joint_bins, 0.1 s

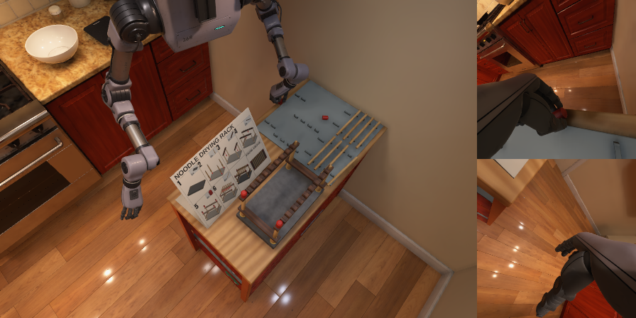R joints -17 23 97 -5 -69 0, 299 -494 45, -40 -46 -79, 91 -8 -41, 96, tips 15 -12 123, 26 105 124, 5 106 125, -16 106 122, -40 102 103. L joints -40 30 116 47 -84 -118, 115 360 18, 13 17 -98, 59 78 21, 19, tips 15 -27 126, 22 -61 126, 5 -61 126, -11 -40 66, -27 -38 60. Torso joints 692. Base. Camera 933 -335 1204, -44 25 -86, 48 88 0

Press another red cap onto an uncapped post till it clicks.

128 128 128 128 128 128 255 128 128 128 128 128 128 128 128 128 128 128 128 128 128 128 128 128 128 128 128 128 11 128 124 127 128 128 128 128 129 127 128 128 128 128 128 128 128 128 128 128
